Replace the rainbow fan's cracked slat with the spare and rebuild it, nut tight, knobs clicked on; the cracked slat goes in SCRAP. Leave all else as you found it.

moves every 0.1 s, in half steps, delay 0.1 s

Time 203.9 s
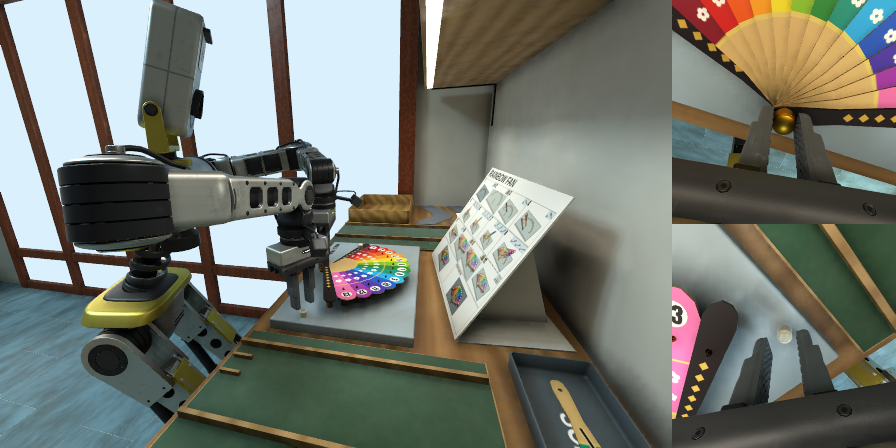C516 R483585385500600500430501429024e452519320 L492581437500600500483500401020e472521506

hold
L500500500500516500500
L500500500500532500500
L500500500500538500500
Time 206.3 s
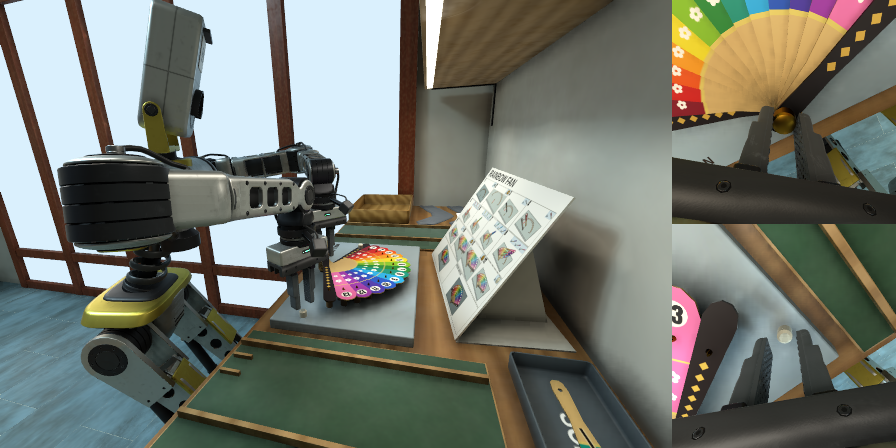C516 R483585385500600500430501429024e452519320 L492581437500600500415500448025e472523506

hold
hold
L500498500
L500478500
L502454501
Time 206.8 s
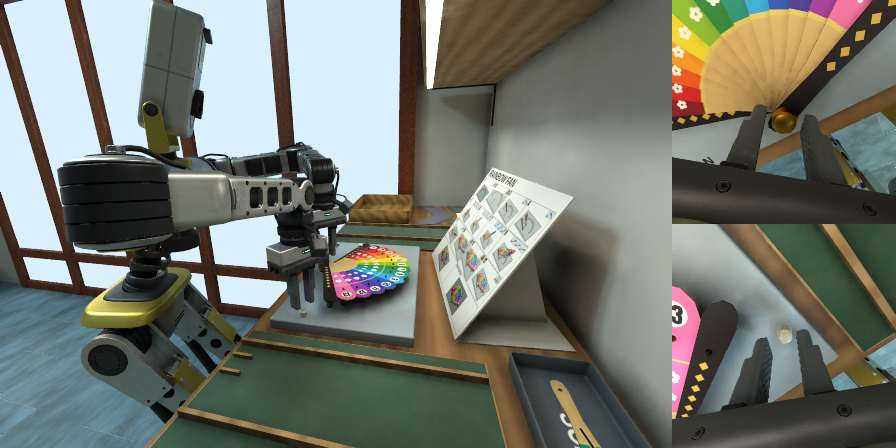C516 R483585385500600500430500429024e452519320 L492580437500600500415500448032e472522506

L502430510e491460511
L503418524e487454518
L509430555e481466544
R500502500 L514456585500500500500e476488569
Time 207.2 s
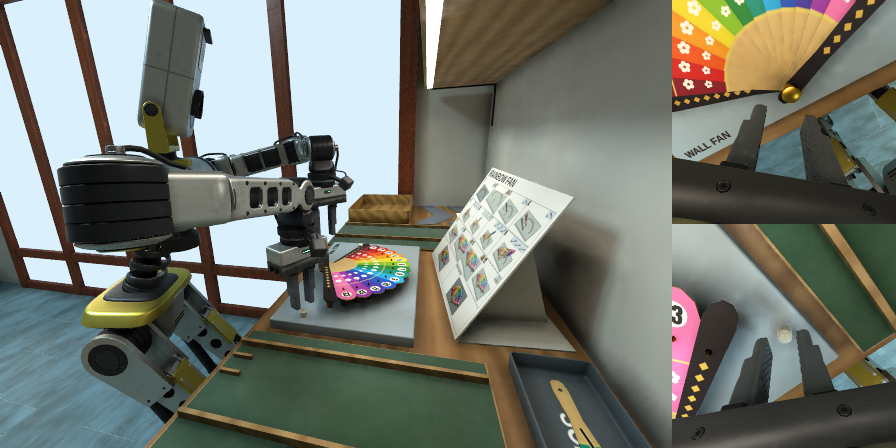C516 R483585384500600500430501429024e452519320 L493564443500600500415500448032e469514511

R502508501 L517480604e470500582
R500514500 L518494602
R500514500 L512500576e479528556
R500510500 L506502542500502500500e498566527
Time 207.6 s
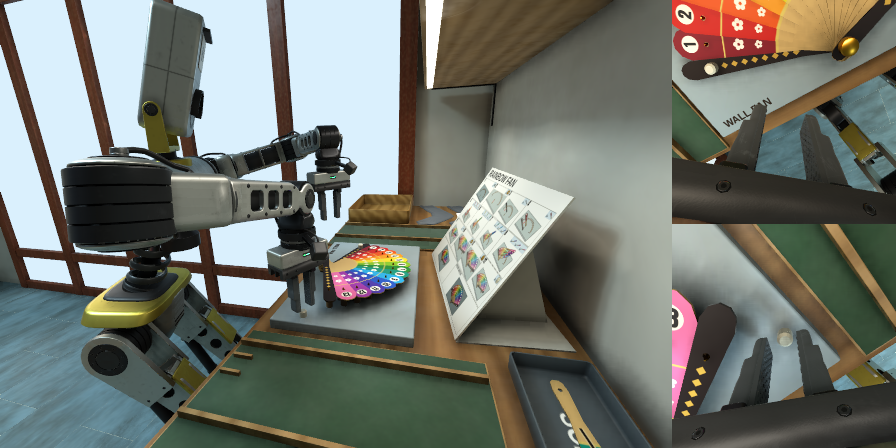C516 R483588385500600500430500429024e452520320 L496562463500600500415500448032e463517526

R500506500 L505500525e514610499
R500506500e502502501 L504502519502498501500e512602489
R500506500e502500501 L502504513e506552492
R498506499 Le502514494
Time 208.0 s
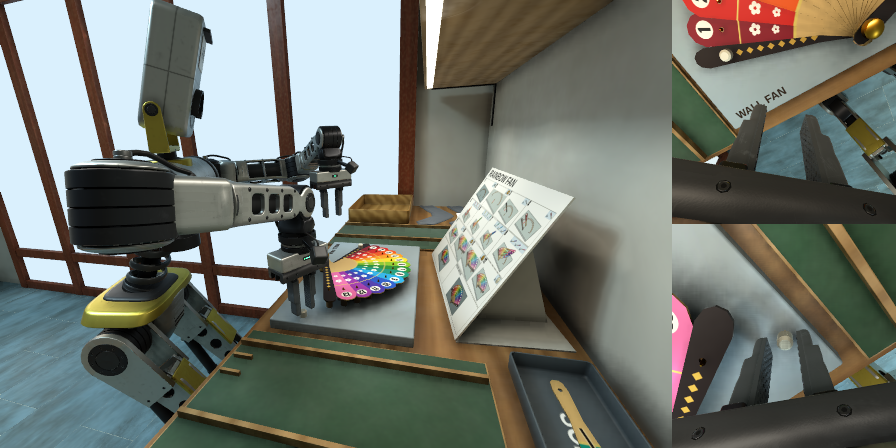C516 R483589385500600500430500429024e452520320 L497562467500600500415500448032e465534526

R500506500
hold
hold
hold
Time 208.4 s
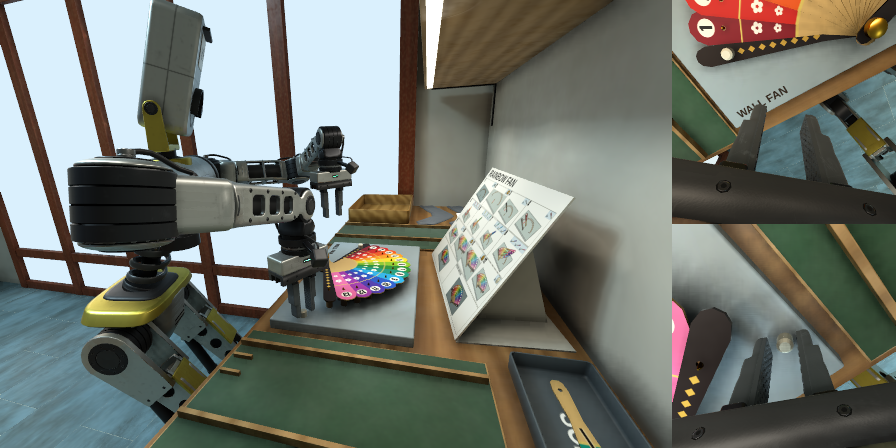C516 R483590385500600500430500429024e453520321 L497562467500600500415500448032e465535525

R497506500499502502500
R497512500
hold
R500504500
hold
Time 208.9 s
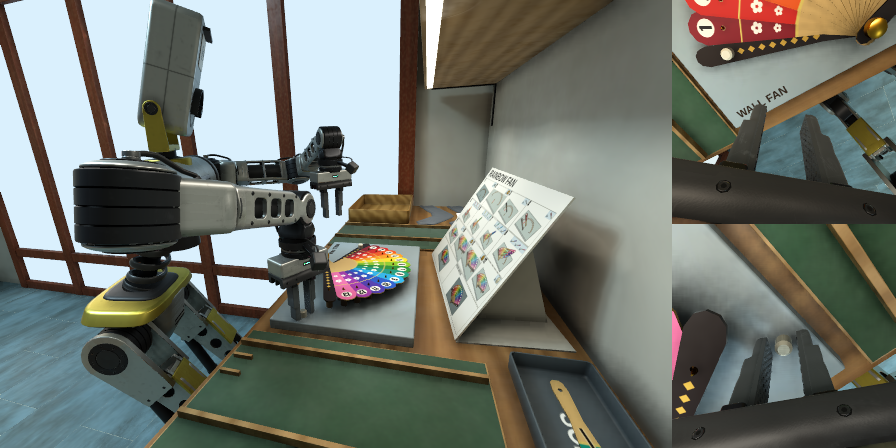C516 R482592385500600500429500430024e453520321 L497562467500600500415500448032e465534525

R500500500500500500476
hold
hold
hold
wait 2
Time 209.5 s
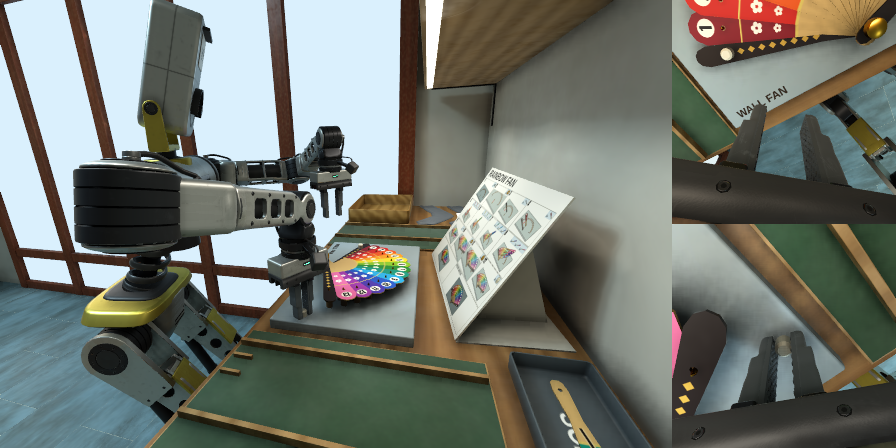C516 R482592385500600500429500430014e453520321 L497562467500600500415500448032e465534525

R500478500
R502452501
R508428506
R519420511
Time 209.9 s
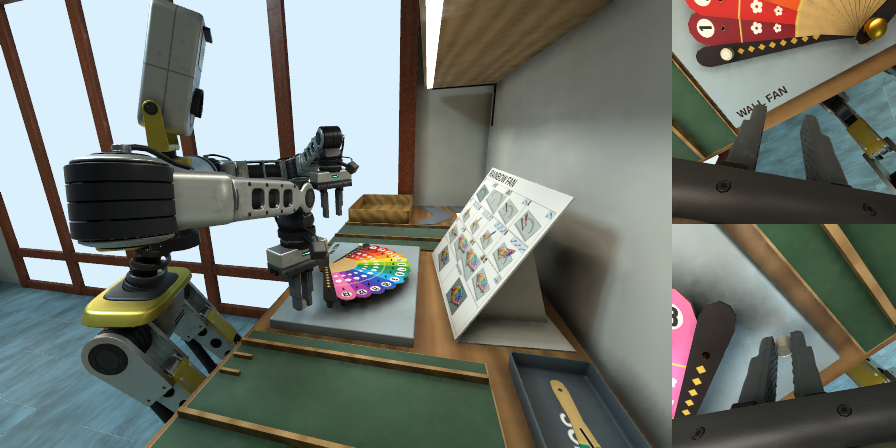C516 R483583385500600500429500430014e452518321 L497562467500600500415500448032e465534525

R542444528
R560480540
R554502535
R536508523
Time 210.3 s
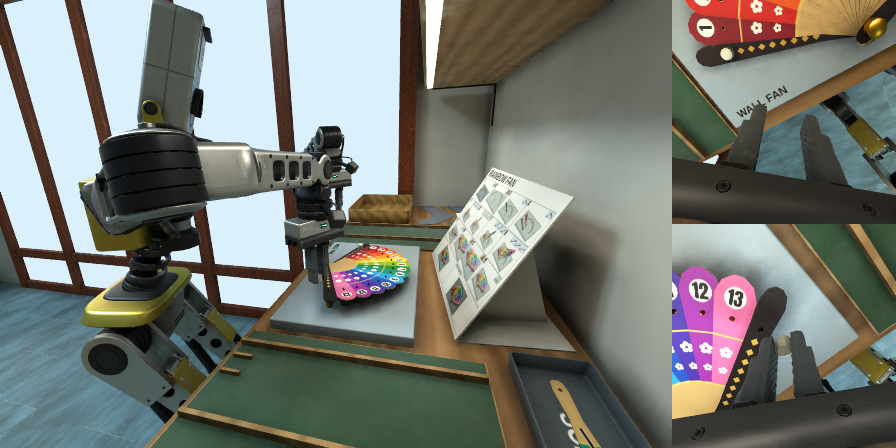C516 R493576392499600499429499430014e460514329 L497562467500600500415500448032e465534525

R515506510
R505502504
hold
R500500500
R500502500
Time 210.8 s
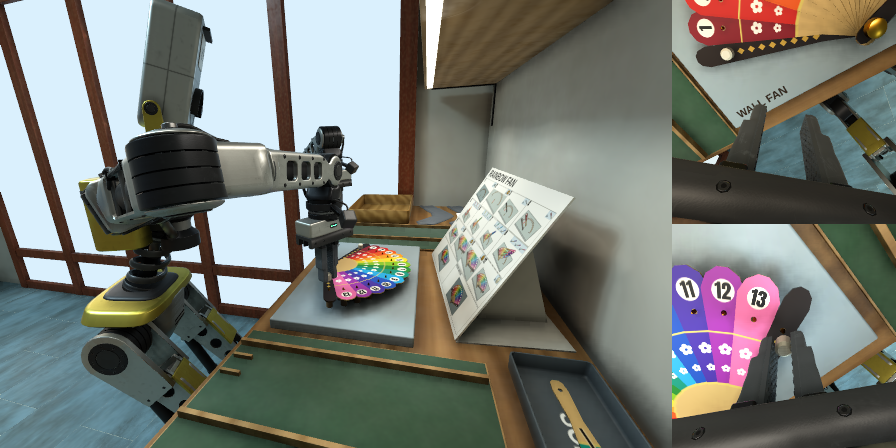C516 R495576393500600500429500430014e461514330 L497562467500600500415500448032e465534525

R500508500
R500514500e500498503
R499516502
R499514502
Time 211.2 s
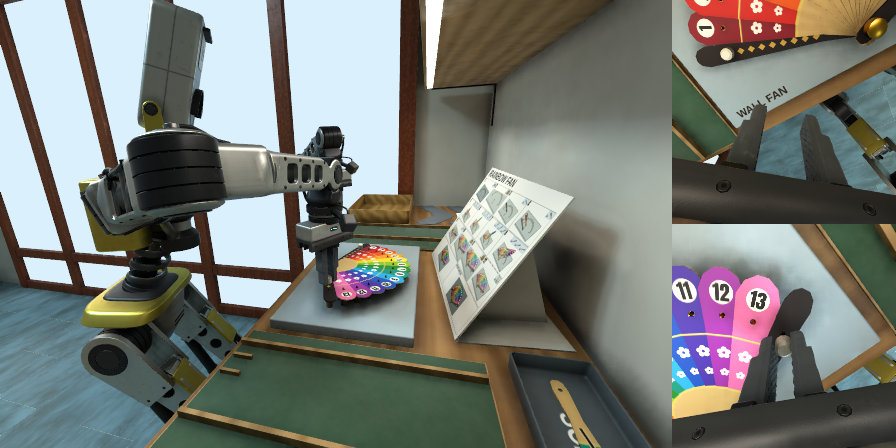C516 R495579393500600500429500430014e462514330 L497562467500600500415500448032e465535525

R500514500 L500498500
R500514500
R500512500
R500512500
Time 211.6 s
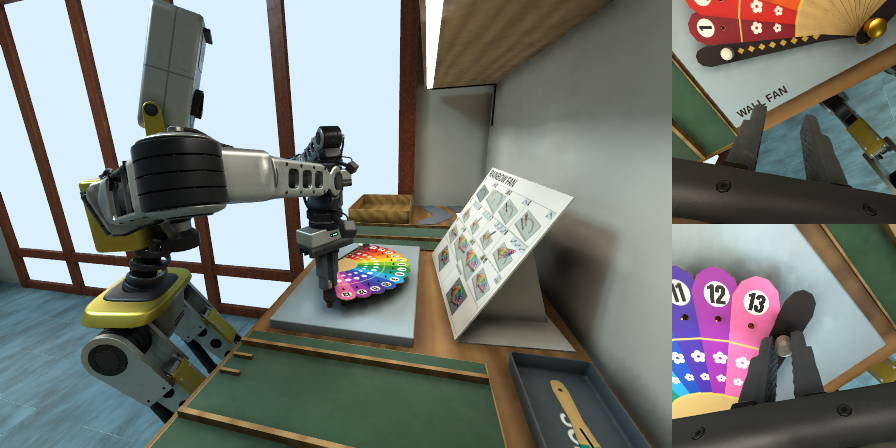C516 R495581393500600500429500430014e462515331 L497562467500600500415500448032e465535525

R500512500
R500510500
R500512500
hold
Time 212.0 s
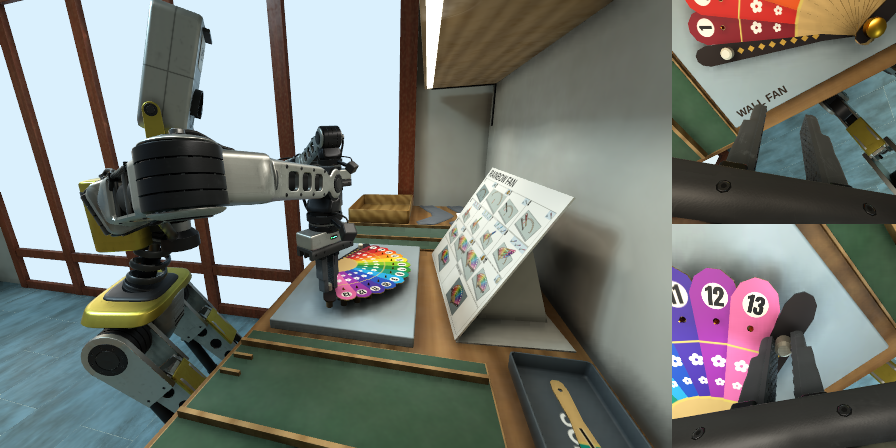C516 R495582393500600500429500430014e462516331 L497562467500600500415500448032e465535525

hold
R500506500
R499502502
R499498502
R499496502
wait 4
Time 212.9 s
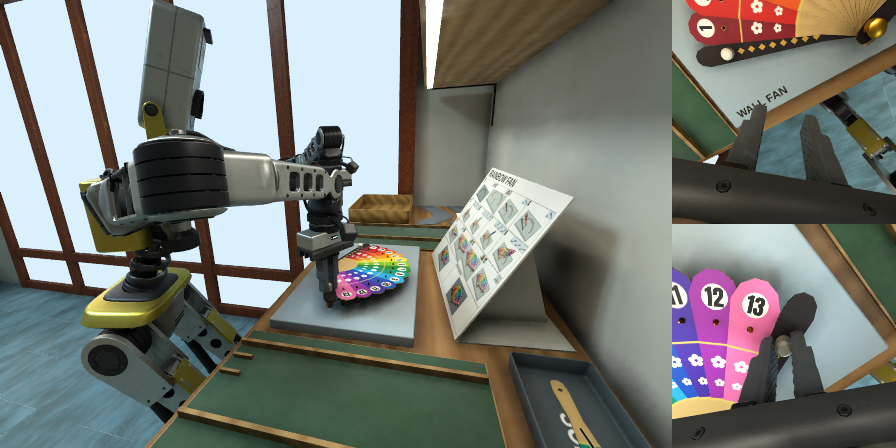C516 R495582393500600500429500430014e462516331 L497562467500600500415500448032e465535525

R499498502500500500516
hold
R500500500
hold
R501498498
R500482500
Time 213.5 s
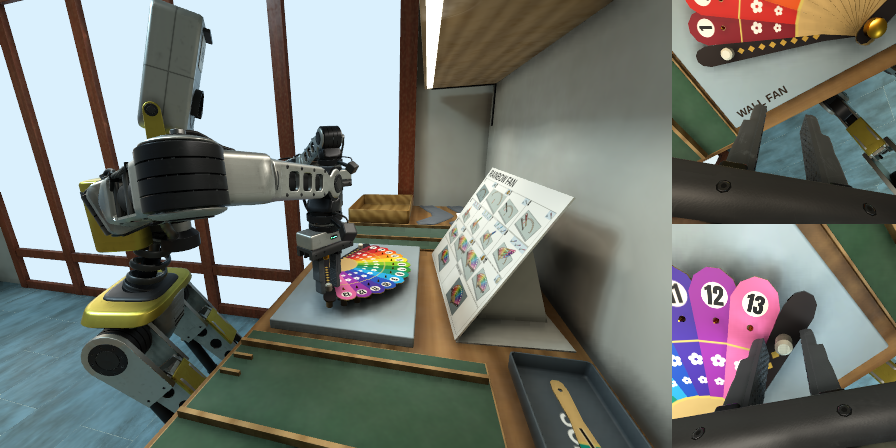C516 R495582393500600500429500430030e462516331 L497562467500600500415500448032e465535525

R500460500
R500438494
R494428485
R485438459
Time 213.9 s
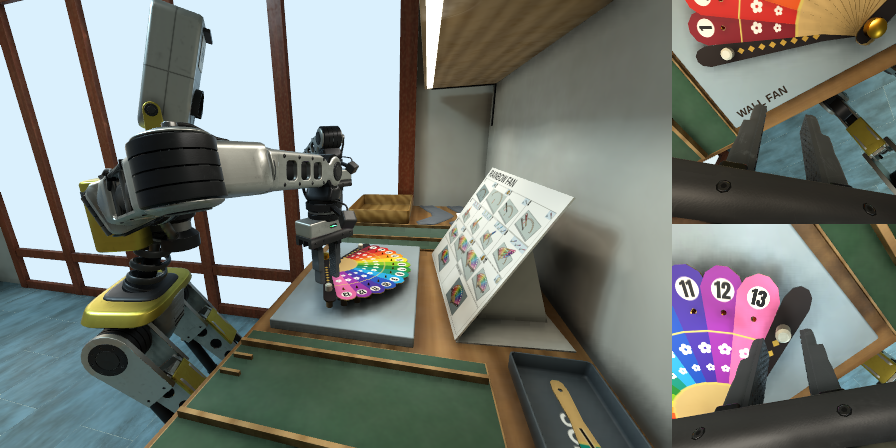C516 R495572393500600500429500430030e460512329 L497562467500600500415500448032e465535525

R476456432e444494452
R470478414
R467492412
R472500419
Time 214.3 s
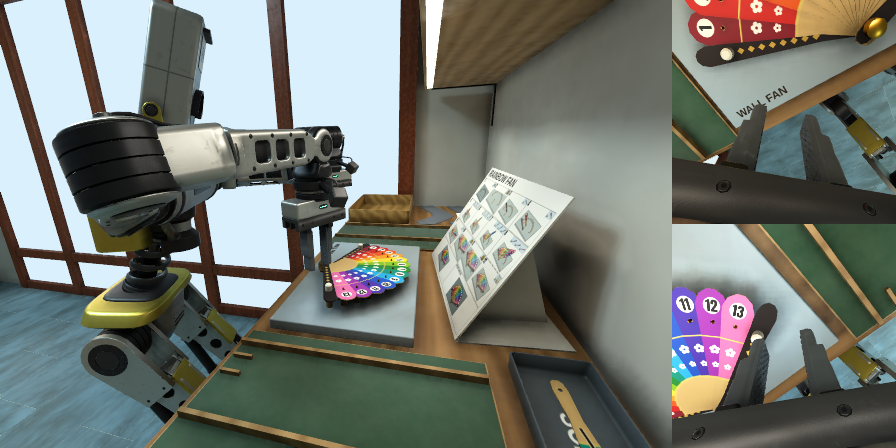C516 R490564378500600500429500430030e446514318 L497562467500600500415500448032e465535525

R477500431
R483500449
R487500466
hold
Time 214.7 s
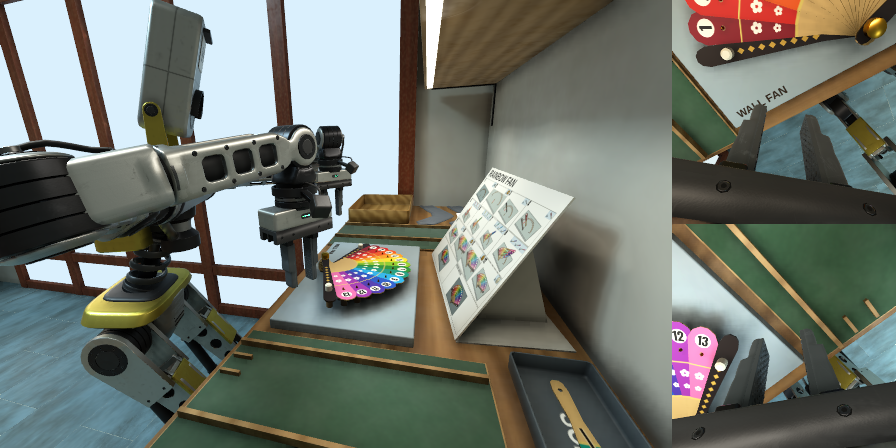C516 R485564365500600500429500430030e436519312 L497562467500600500415500448032e465535525

R498502496
hold
hold
R500500500
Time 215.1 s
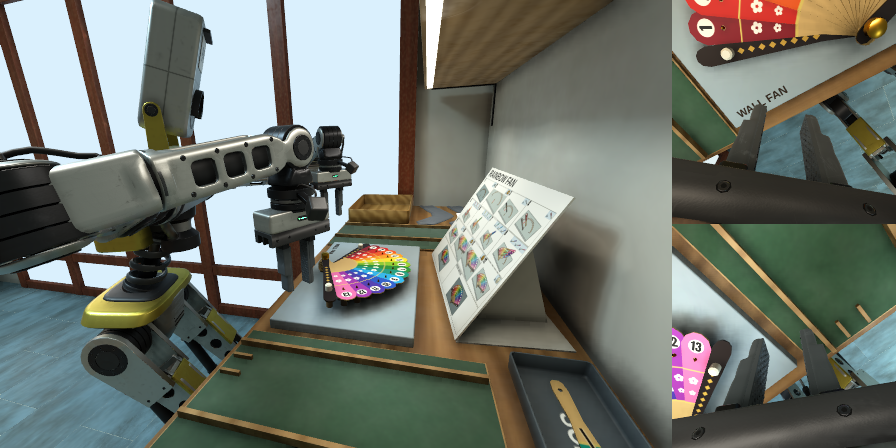C516 R485564363500600500429500430030e436520311 L497562467500600500415500448032e465535525

hold
hold
hold
hold
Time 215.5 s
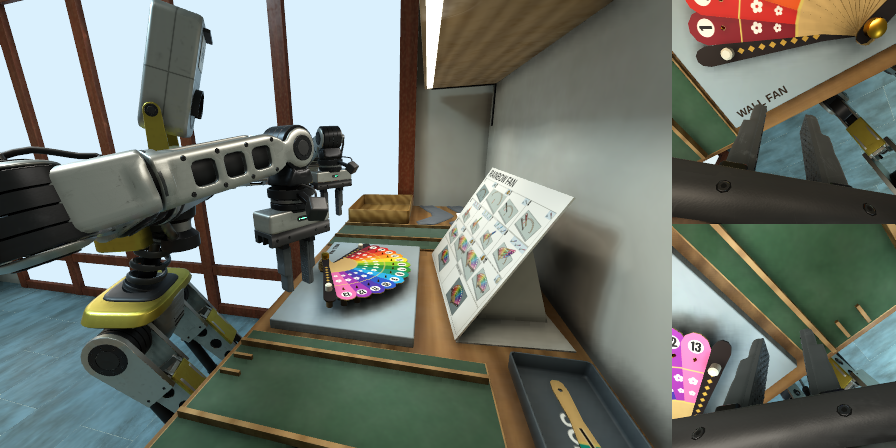C516 R485564363500600500429500430030e436520312 L497562467500600500415500448032e465535525

hold
hold
hold
hold
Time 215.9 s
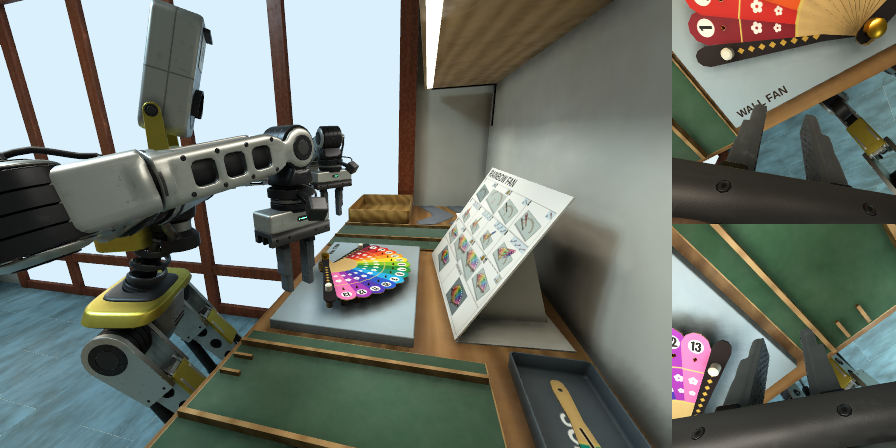C516 R485564363500600500429500430030e436520312 L497562467500600500415500448032e465535525

done
